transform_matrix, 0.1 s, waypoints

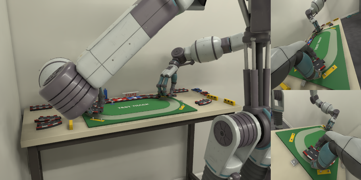R 596 -20 43, -14 13 -98, -40 90 18, 48, tips 21 22 153, 30 91 154, 6 91 154. L 474 424 45, 1 -18 -98, -55 82 -16, 48, tips 22 -21 153, 30 -89 155, 6 -90 155. Base. Camera -653 627 418, 91 -33 -25, -34 -94 -1
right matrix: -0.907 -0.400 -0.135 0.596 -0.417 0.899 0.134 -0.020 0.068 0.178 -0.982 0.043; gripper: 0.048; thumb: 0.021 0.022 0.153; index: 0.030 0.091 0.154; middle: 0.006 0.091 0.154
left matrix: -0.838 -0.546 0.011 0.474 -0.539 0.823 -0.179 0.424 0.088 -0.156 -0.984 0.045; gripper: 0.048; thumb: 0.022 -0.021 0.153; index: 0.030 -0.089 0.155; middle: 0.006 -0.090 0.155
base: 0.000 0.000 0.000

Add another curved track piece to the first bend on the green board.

right matrix: -0.907 -0.399 -0.135 0.596 -0.416 0.899 0.134 -0.020 0.068 0.178 -0.982 0.043; gripper: 0.034; thumb: 0.022 0.034 0.151; index: 0.030 0.083 0.153; middle: 0.006 0.086 0.153
left matrix: -0.838 -0.546 0.011 0.474 -0.539 0.823 -0.179 0.425 0.088 -0.156 -0.984 0.045; gripper: 0.033; thumb: 0.022 -0.034 0.151; index: 0.030 -0.082 0.153; middle: 0.006 -0.086 0.153
base: 0.000 0.000 0.001
